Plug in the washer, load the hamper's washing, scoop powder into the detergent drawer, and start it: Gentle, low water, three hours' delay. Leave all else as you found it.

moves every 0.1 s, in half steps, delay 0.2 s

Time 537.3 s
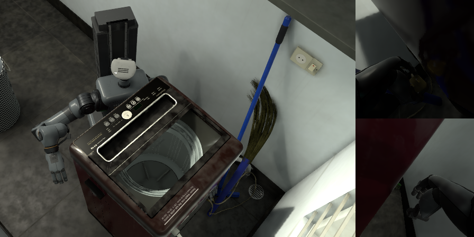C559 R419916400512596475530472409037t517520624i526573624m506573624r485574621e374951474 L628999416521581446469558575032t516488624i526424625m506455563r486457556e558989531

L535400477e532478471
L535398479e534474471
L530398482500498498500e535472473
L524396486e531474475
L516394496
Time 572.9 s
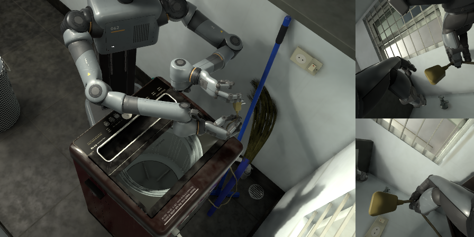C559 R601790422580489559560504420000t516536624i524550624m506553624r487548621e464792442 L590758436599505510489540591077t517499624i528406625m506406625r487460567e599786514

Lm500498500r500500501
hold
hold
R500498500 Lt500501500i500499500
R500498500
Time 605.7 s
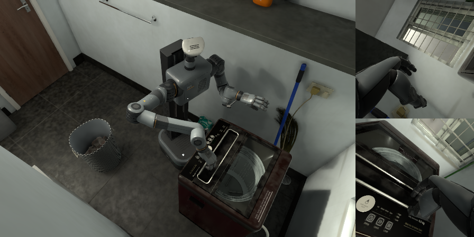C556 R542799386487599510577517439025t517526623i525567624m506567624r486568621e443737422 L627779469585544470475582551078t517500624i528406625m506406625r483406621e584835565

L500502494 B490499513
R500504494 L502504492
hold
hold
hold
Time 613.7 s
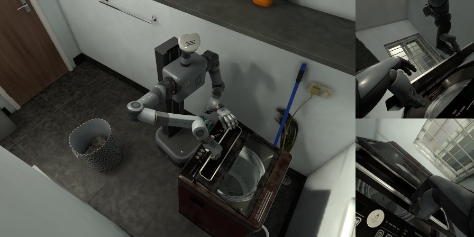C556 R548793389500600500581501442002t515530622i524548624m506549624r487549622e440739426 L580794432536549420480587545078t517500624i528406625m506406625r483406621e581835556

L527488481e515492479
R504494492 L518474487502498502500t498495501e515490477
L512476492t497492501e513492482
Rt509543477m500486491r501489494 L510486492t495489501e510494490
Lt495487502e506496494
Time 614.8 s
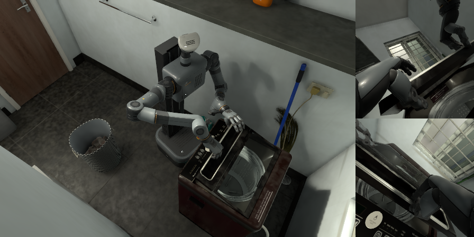C556 R548790389500600499582499442003t515531622i524550625m506550625r487551623e441738426 L584791428536549421479587545081t519504623i528406625m506406625r483406621e584833552

Rt500499500i500502500m500503500r500503500 Lt494487501
Rt500497500i501507500m500506500r499506500 L512498494502502498500
Rt501492500i501516500m500514500r499511499 Lt496488502
Rt502491501i501515500m500514500r499516500
Rt502496501r499510499
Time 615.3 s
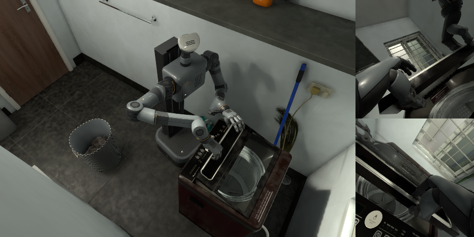C556 R548792388501600499581499442013t515526622i524554624m506555624r487556622e440738426 L584790428536550421479587545078t516500623i528406625m506406625r483406621e585832551

Rt501501501r500505500
Rt500505500 Lt497490501
Rt500505500i500501500
Lt498491501
Lt498492501
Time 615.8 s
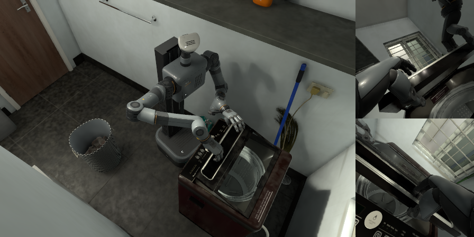C556 R548792388501600499581499442029t517523623i525567624m506568624r486568621e440738426 L585790428536550421479587545076t515499624i528406625m506406625r483406621e585832551

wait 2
Lt499492500
hold
R506504496
R508504496t500501500 Lt498493501
Lt498494501
Rt501503500
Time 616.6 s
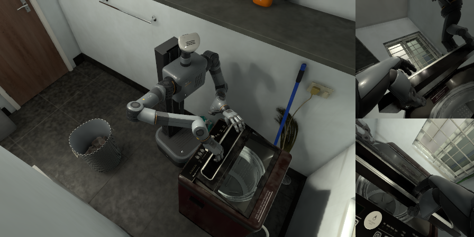C556 R548792388501600499581499442028t516523623i525568624m506568624r486568621e441738425 L585790428536550421479587545076t517499623i528406625m506406625r483406621e585832551

Lt498493501
Rt501504500
R502494498t501503500i500501500m500502500r500502500
R496474500
R482456503t500501499i500502500m500502500r500502499
R456452507t500499499
R432466510t500494500i500504500m500504500r500504500 L510492496
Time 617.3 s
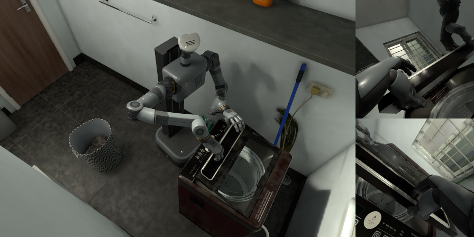C556 R547787388501600499581499442027t517526624i526569624m506570624r485570621e439738427 L585790428536550421479587545078t517501623i528406625m506406625r483406621e585832551

R418486509t500493500i501506500m500506500r499506500 L512478494502500500500
R422508507 L516460489504500500500t497491501
R442520502t500491500i501508500m500508500r499508500 L520446485506502502500
R466520499e475516525 L525434483506502502500
R488512498 L531424479506500502500
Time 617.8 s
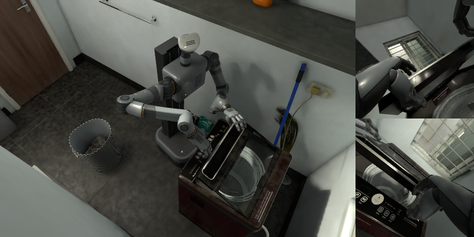C556 R526785391501600499581499442047t517516623i526578624m506579624r485579621e424740440 L587781426535552422478585548078t517501623i528406625m506406625r483406621e588830546

Rr500501500 L537416473508500502500e540452431
L543412469508500504500e544440429
L551414464508500504500
L557418458508500504500
L563424454508500502500t499493501
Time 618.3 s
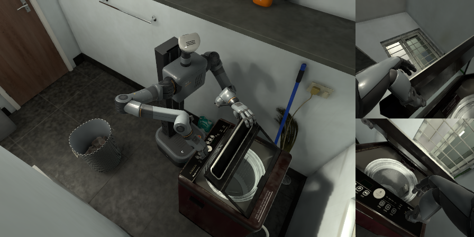C556 R526785391501600499581499442052t517512623i527581624m506581624r484581621e423742441 L595762420534558426476582552077t516499624i528406625m506406625r483406621e597817528

L568432450508500502500t499493501
L572440448508500504500
L576446445508500504500e527424463
L578454443510500504500
L582462443510500504500
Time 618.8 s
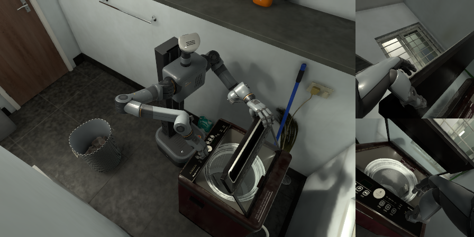C556 R525785391501600499581499442052t517512623i527581624m506581624r484581621e422742441 L611744408531565431473576559078t517501624i528406625m506406625r483406621e604798515

L582470441510500504500
L584480439512500504500t498494500
L582490439512500504500
L576496445510500504500t499497500
L568500452508500504500t499500500
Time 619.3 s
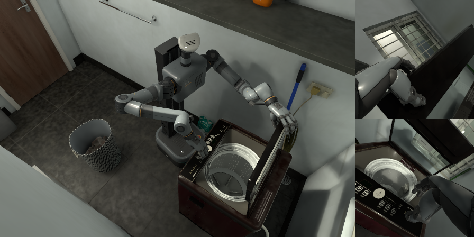C556 R526785391501600499581499442052t517512623i527581624m506581624r484581621e423742441 L632737392527574439469567568072t516495624i528406625m506406625r483406621e606777506

L557504458508500502500t499501499
R500500500 L549510464506500502500t498502499
L543512467506500502500i500503501
L533514475t498501500i500504501
L518512487502500498500i499506501
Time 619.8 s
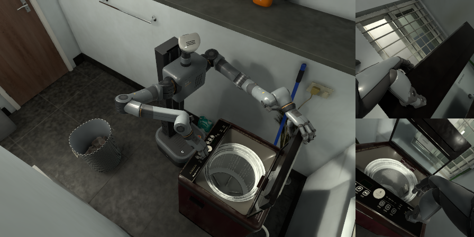C556 R526785391501600499581499442052t517512623i527581624m506581624r484581621e422742441 L646737382524580445466560573078t517499623i528403624m506406625r483406621e600758499

Lt497500501
Li499507501
Li499507501
Li499506501r500501500
Lt499491501i499507501m500502500r501506500
R500498500 Lt500483501i499511502m500505500
Lt500474500i499516502m500507500
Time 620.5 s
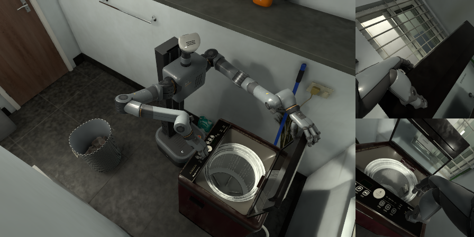C556 R526785391501600499581499442052t517512623i527581624m506581624r484581621e422742441 L648737381524580446466560573081t518502624i528404624m506406625r483406621e598755498

L502510496t500478500i499515502m500505500r500501500
Lt499484501i499513502m500501500
Lt499490501i499510502m500498500
L500506496t499493500i499507501
L500490496t500497500i500503500m500499500
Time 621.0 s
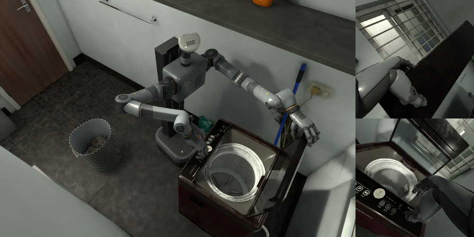C556 R525785391501600499581499442052t517512623i527581624m506581624r484581621e422742441 L648737381524581446465559573076t518499624i528402624m506412625r484411621e598755498

R500500500 L500468496t500499500i500501500m500501500
L492444506t500500501i500498500m500501500r500498500
L485432521t500499500i500499500m500502500r500499500
L485442527498492504500t499504500i500497500m500493500r499492500
L491460524496480512500t499504499i500499500m500491500
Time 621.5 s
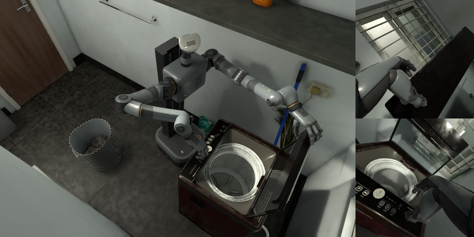C556 R525785391501600499581499442052t517512623i527581624m506581624r484581621e422742442 L647727382524580446467560573076t518500625i528402624m506412625r484410621e596748497

L491470522493472516500i500501500
L487472522491470516500r500498500
L485476525487470516500
L485478527484470515500t499501500m500499500r500499500
L485488527480470513500
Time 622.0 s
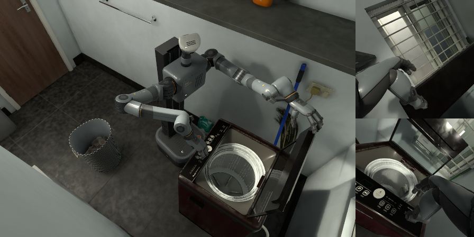C556 R525785391501600499581499442052t517512623i527581624m506581624r484581621e422742442 L643718389526580445443558558084t517504624i528403624m506403625r483403621e598750498

L485498525476472509500i500499500m500499500
L485510523474476507500
L483518523472480505500r500499500e520560513
R500500500 L481528525468484503500
L479534527466488501500t500501500m500499500
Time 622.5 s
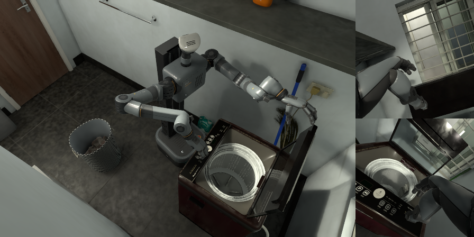C556 R525785391501600499581499442052t517512623i527581624m506581624r484581621e422742442 L639718395533569436427562529086t517504624i528402624m506402625r483402621e601762500

L473540529464494501500
L469546531464500503500i500499501r500499500
L465552533466508505500
L463552533466514505500m500499500
L465550531470520507500
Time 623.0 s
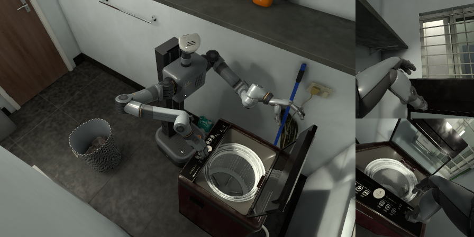C556 R525785391501600499581499442052t517512623i527581624m506581624r484581621e422742441 L632728403534546418424565504088t517505624i528400625m506401625r483401621e604787507

L467548529474524511500t500501500
L467544527476528513500
L469540525478528513500r500499500
L471532525480528515500e490550546
L469526527483530517500i500499500m500499500
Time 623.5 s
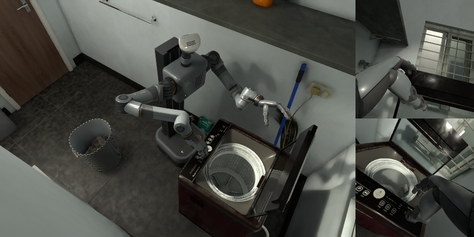C556 R525785391501600499581499442052t517512623i527581624m506581624r484581621e422742441 L623739411512526404419558506089t516506624i528401625m506401625r483401621e601808520

L469520529485530521500
L467516529487528522500t500501500r500499500
L463510527491526524500
L461504527493526526500m500499500
L457500527497526528500e501510520
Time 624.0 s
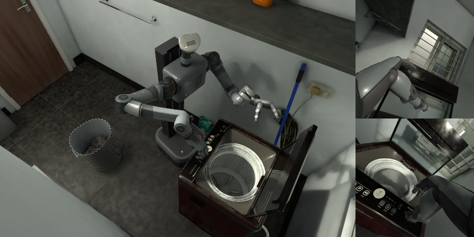C556 R525785391501600499581499442052t517512623i527581624m506581624r484581621e422742441 L613743418483512402413544521091t516507623i528400625m506400625r483399621e598817529

L451498526501524528500i500499500e503506516
L445494524503524528500
L443492522505522528500r500499500
L441490520507522528500
L441488518509520528500t501501500m500499500
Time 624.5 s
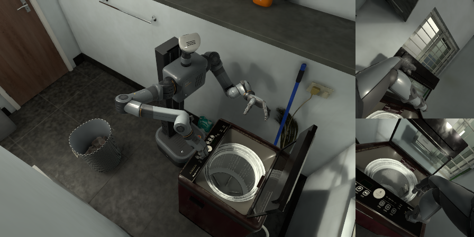C556 R525785391501600499581499442052t517512623i527581624m506581624r484581621e422742441 L599742425459504409411520540092t516507624i529399625m506399625r483399621e597820532

L446486516509516524500e497494482
L458486513507512520500e508488490
L476492507e510490498
L492496502e506494500
L500500502500500500500
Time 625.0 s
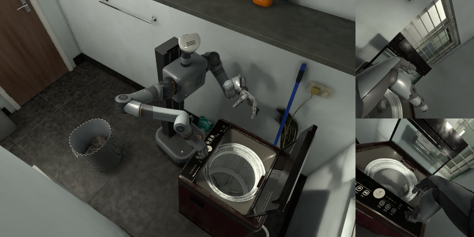C556 R525785391501600499581499442052t517512623i527581624m506581624r484581621e422742441 L586739429447500415415501553093t517508623i529399625m506398625r483399621e596818529

hold
hold
B495500501
B485500502
B473500505
L492494508 B462500507
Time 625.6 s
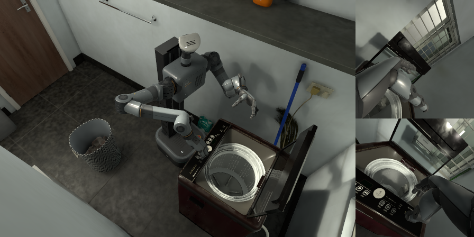C556 R525786391500600500581500442052t517512623i527581624m506581624r484581621e421742443 L586740430447500415415500553093t517508623i529399625m506398625r483399621e595818531

B453500509
B445499510
B439499511
B435499510
B433500509
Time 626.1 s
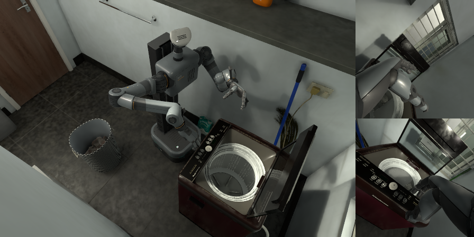C556 R511785412500600500583499445052t517512623i527581624m506581624r484581621e406742459 L570739452450500413413500550093t517508623i529399625m506398625r483399621e577818553

B434499510
B436499511
B440499511
B446500508
B455500507
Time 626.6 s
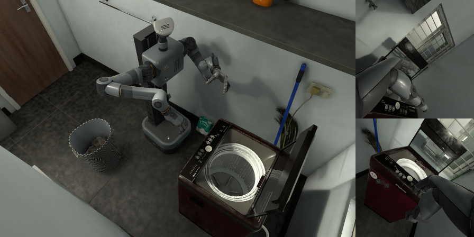C556 R493785436501600499585499448053t517512623i527581624m506581624r484581621e384742480 L550739478454500411411501546093t517508623i529399625m506398625r483399621e552818581

B464500506
B475500505
B487500503
B497500499
B501500493
